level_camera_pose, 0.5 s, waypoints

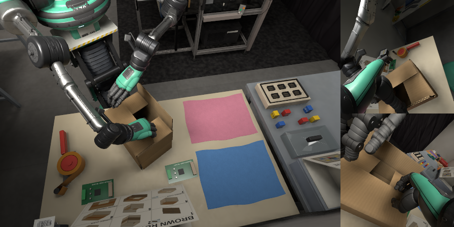R -114 700 323, -3 100 9, 79 -4 62, 27, tips 15 28 122, 21 68 124, 4 72 124, -12 73 122, -28 75 109. L -164 617 463, 1 100 0, 78 -1 63, 96, tips 15 36 106, 21 -130 107, 4 -130 108, -13 -130 105, -30 -124 85. Base. Camera 1711, 0 86 51, 100 0 0
R472675331497600509579496562027t500500500i500500500m500500500r500500500l500500500 L459654366501600500578499563096t500500500i500500500m500500500r500500500l500500500 B500500500

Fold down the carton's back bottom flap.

R469677329498599510579496561013t501508499i499495499m500496500r500493500l500493500 L461659364500600500578500562096r500501500l500499499
